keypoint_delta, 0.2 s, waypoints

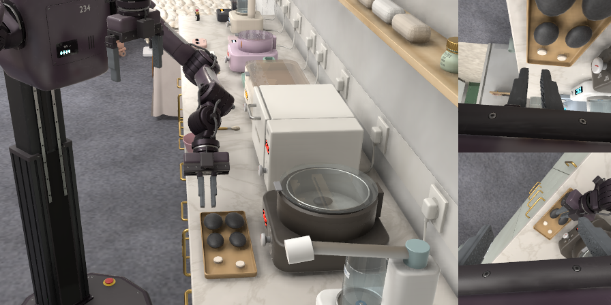R -193 424 1223, 0 100 0, 64 0 77, 110. L -41 760 1221, 6 72 -69, 100 0 9, 15. Camera 865, 1 45 89, 100 -1 0

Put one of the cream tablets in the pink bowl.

R500500499499500501499500501 L498507449501494495501495495
